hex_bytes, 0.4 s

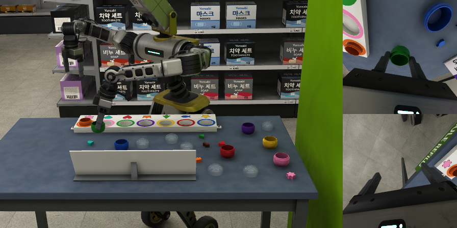R -484 606 2034, 0 100 0, 71 0 -70, 110. L -303 685 1586, -34 94 -4, 10 0 -99, 52. Base. Camera 779, -1 38 92, 100 2 0

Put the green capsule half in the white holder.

800800800800800800000A8E4567118507FA91B8DB800800800
